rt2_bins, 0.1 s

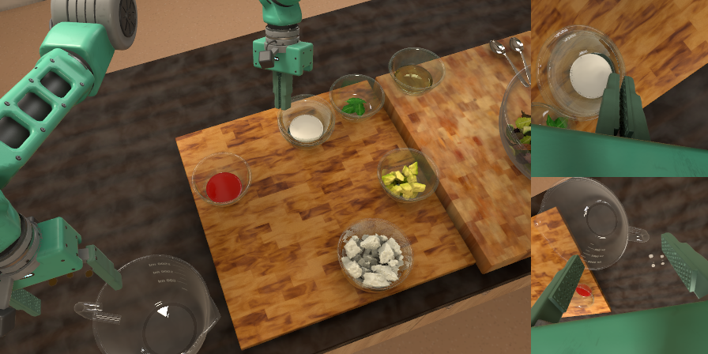R 422 -409 230, 11 9 -99, -7 -99 -10, 104. L 126 4 74, 48 -18 -86, -76 -58 -30, 4. Camera 693 -210 862, -48 14 -87, 34 94 -3

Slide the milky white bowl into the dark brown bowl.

0 128 128 128 128 128 128 0 128 128 128 128 128 128 255
